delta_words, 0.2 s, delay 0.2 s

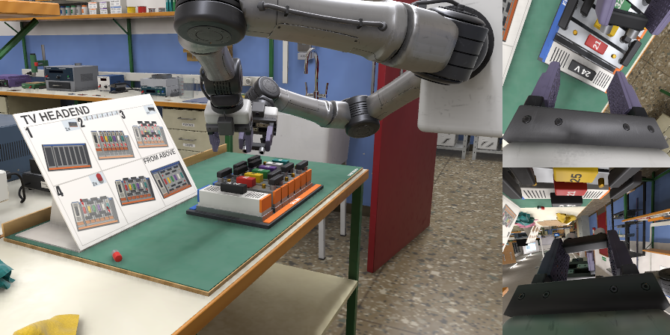R 7 244 1195, -12 57 -81, 99 6 -11, 54. L -44 229 1113, 8 89 45, 99 -1 -15, 66. Base. Camera 417, 0 25 97, 100 1 0

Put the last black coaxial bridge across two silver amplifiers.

R right 25 down 5 away 5 tipaway 11 ccw 13 tipleft 5 close 10 L left 49 down 23 near 48 tipnear 5 ccw 7 tipright 1 B500500500
